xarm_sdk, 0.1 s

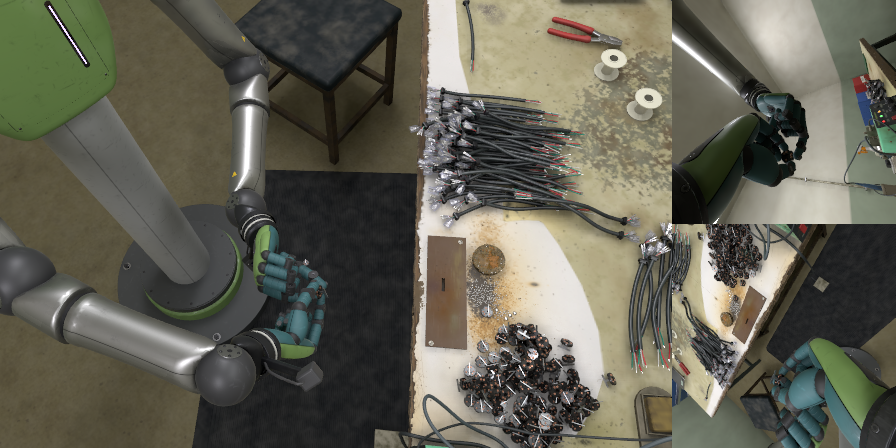R 628 104 214, -48 85 -22, 38 -2 -92, 9, tips 15 30 125, 16 63 126, 6 44 68, -10 41 61, -21 40 55. L 618 108 212, 92 38 6, -31 82 -48, 8, tips 15 -31 125, 15 -64 125, 7 -44 70, -10 -40 62, -21 -39 56. Camera 877 -27 1031, -35 26 -90, 67 74 -5
right.set_servo_cartesian([627.8, 104.1, 214.1, -103.3, -18.4, 34.1])
right.set_gripper_position(76)
right.move_thumb(15.2, 29.9, 124.9)
right.move_index(15.6, 63.1, 126.0)
right.move_middle(6.3, 44.0, 68.2)
right.move_ring(-9.9, 40.7, 61.1)
right.move_little(-21.3, 40.1, 55.0)
left.set_servo_cartesian([618.4, 108.2, 211.9, -82.6, 61.0, -61.0])
left.set_gripper_position(72)
left.move_thumb(14.9, -31.1, 124.6)
left.move_index(15.2, -64.5, 125.2)
left.move_middle(6.8, -44.0, 69.7)
left.move_ring(-9.5, -40.2, 62.1)
left.move_little(-21.1, -39.4, 55.8)

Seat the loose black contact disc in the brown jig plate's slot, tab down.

right.set_servo_cartesian([627.8, 104.1, 214.0, -103.3, -18.4, 34.1])
right.set_gripper_position(0)
right.move_thumb(14.7, 31.4, 124.4)
right.move_index(15.6, 61.1, 125.5)
right.move_middle(6.2, 43.9, 68.5)
right.move_ring(-10.0, 40.9, 61.0)
right.move_little(-21.0, 40.1, 54.9)
left.set_servo_cartesian([618.2, 108.0, 212.0, -82.6, 61.0, -60.9])
left.set_gripper_position(0)
left.move_thumb(15.1, -37.3, 123.2)
left.move_index(15.2, -59.9, 124.0)
left.move_middle(6.8, -43.9, 69.0)
left.move_ring(-10.0, -40.7, 61.4)
left.move_little(-20.8, -39.5, 55.3)
